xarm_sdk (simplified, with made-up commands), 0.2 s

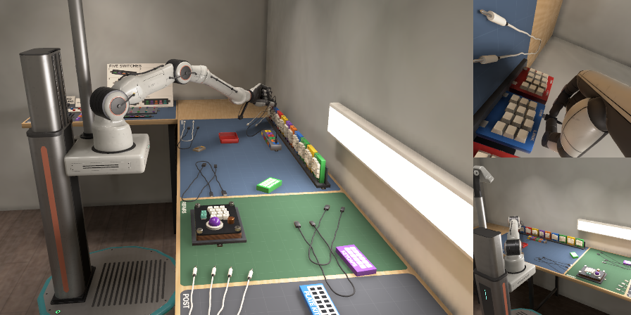R 854 613 125, 96 4 -27, -2 100 8, 0, tips 25 54 155, 26 80 157, 9 64 89, -14 61 79, -31 60 72. Base. Camera 353 -1647 659, 12 93 -35, 99 -12 1
arm.set_servo_cartesian([853.7, 613.2, 125.4, 162.6, 73.7, 164.5])
arm.set_gripper_position(0)
arm.move_thumb(24.7, 53.5, 154.9)
arm.move_index(25.9, 80.2, 157.1)
arm.move_middle(9.2, 63.8, 88.6)
arm.move_ring(-14.3, 61.3, 78.8)
arm.move_little(-31.5, 60.0, 71.5)
base.move(0.0, 0.0, 0.0)

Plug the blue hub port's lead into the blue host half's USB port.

arm.set_servo_cartesian([855.0, 613.2, 125.5, 162.7, 73.7, 164.6])
arm.move_thumb(26.1, 61.3, 150.9)
arm.move_index(27.7, 72.5, 153.2)
arm.move_middle(9.2, 63.9, 89.0)
arm.move_ring(-14.5, 61.5, 78.4)
arm.move_little(-31.2, 60.1, 71.8)
